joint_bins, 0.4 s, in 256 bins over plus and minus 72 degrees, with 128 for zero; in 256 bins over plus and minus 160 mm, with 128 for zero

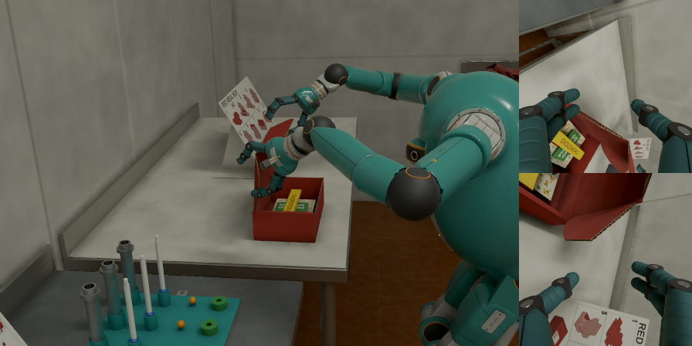R joints 51 78 -14 125 64 -57 29, 560 -227 1021, 73 39 -57, 49 28 82, 68, tips 0 -44 146, 12 42 147, -12 42 146. L joints 60 86 -27 127 -118 52 38, 557 225 1027, 74 -35 -57, 50 -29 82, 68, tips 0 43 145, 12 -41 147, -12 -42 147. Torso joints 424. Base. Camera 261 1567 1548, 19 -92 -35, -98 -18 -5

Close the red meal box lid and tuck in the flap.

142 115 117 125 114 116 142 139 128 128 128 128 128 128 128 128 128 138 112 122 124 115 142 140 137 128 128 128 128 128 128 128 128 128 128 128 128 128
